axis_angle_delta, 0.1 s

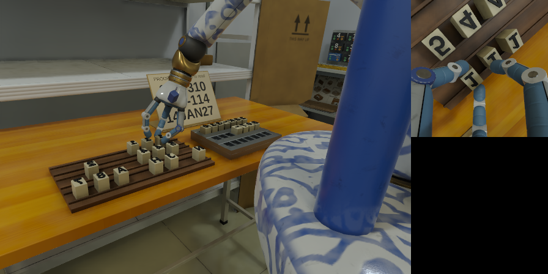R 417 399 47, -23 34 -91, 47 86 20, 35, tips 0 -25 146, 22 13 146, -22 13 146. Base. Camera -266 293 315, 93 -3 -37, -2 -100 5

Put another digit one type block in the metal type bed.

position: 0.0 -0.1 0.1; gripper: 3.1; thumb: 0.0 0.1 0.0; index: -0.1 0.0 0.0; middle: 0.1 0.0 0.0
base: 0.0 0.0 0.0
